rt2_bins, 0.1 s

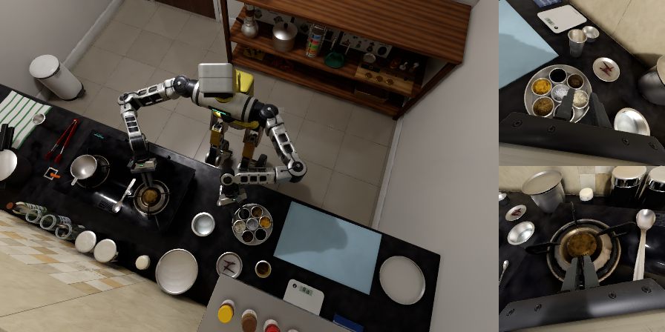R 541 -193 140, 65 36 -67, 49 -87 0, 9. L 521 267 165, 55 44 -71, 62 -78 0, 28. Base. Camera 647 383 1309, -30 -13 -94, -38 92 -1

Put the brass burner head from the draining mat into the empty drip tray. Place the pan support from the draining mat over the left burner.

0 128 128 128 128 128 128 195 128 128 128 128 128 128 191 128 128 128
